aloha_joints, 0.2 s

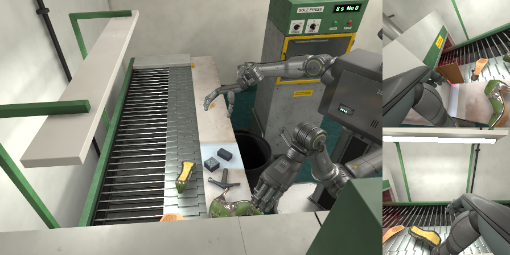R joints 12 66 142 28 -90 102, 559 -446 327, 56 25 -79, 63 -75 21, 98, tips 18 0 149, 25 114 150, 5 117 149, -15 118 145, -33 118 125. L joints 57 -11 98 -15 -115 13, 709 24 315, 0 0 -100, -100 0 0, 114, tips 18 13 147, 25 -124 148, 5 -124 149, -15 -125 145, -33 -123 122. Torso joints 771. Camera 1209 329 1061, -41 -65 -64, -83 56 -4
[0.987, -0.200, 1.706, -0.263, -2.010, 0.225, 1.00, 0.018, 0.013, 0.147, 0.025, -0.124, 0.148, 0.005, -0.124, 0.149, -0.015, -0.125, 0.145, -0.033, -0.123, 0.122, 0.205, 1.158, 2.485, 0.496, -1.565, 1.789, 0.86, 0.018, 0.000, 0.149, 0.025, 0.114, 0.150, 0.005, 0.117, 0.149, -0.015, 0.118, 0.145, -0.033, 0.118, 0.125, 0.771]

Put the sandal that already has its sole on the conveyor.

[0.986, -0.200, 1.707, -0.263, -2.010, 0.225, 1.00, 0.018, 0.013, 0.147, 0.025, -0.124, 0.148, 0.005, -0.124, 0.149, -0.015, -0.125, 0.145, -0.033, -0.123, 0.122, 0.248, 0.990, 2.459, 0.457, -1.564, 1.470, 0.91, 0.018, -0.006, 0.148, 0.025, 0.117, 0.150, 0.005, 0.117, 0.149, -0.015, 0.118, 0.145, -0.032, 0.115, 0.127, 0.771]
